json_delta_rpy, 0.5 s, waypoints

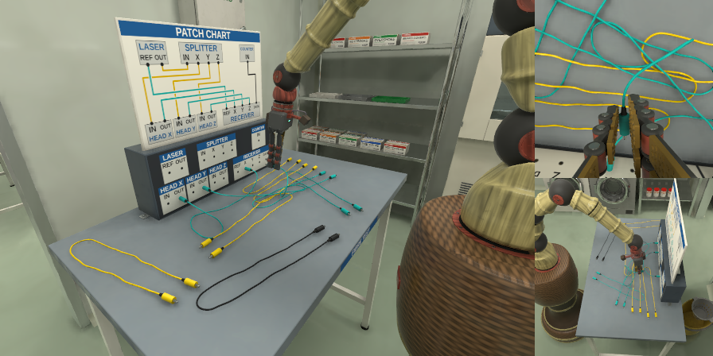R 612 -201 95, 13 1 -99, 4 100 2, 12. Base. Camera 295 604 418, 36 -84 -40, -92 -39 -2

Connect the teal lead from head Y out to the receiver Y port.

{"arm": {"position": {"x": 76.0, "y": -64.4, "z": -45.2}, "rotation": {"roll": -0.8, "pitch": -1.1, "yaw": -11.8}, "grip": 0.00}, "base": {"forward": -0.2, "left": 0.0, "turn_left": 0.0}}
